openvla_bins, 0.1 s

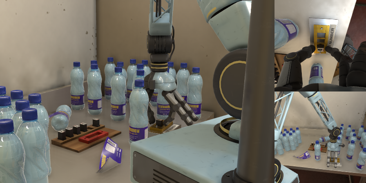R 79 100 1139, 1 98 20, 88 8 -46, 31, tips 0 -28 176, 30 124 158, 0 26 178, -30 124 157. Camera 395, 1 -98 -21

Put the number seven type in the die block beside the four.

127 118 126 128 128 128 52 128 128 128 128 128 128 128 128 128 128 128 128
